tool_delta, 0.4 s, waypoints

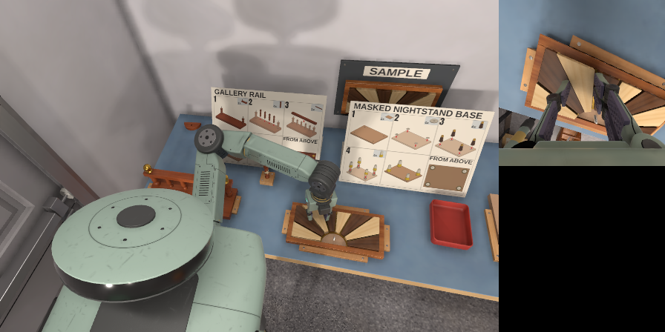R 115 996 500, -1 100 5, 99 0 17, 40. Base. Camera 1047, -9 81 58, 99 12 0

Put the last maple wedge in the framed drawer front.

R498501505500497500491 B500500500
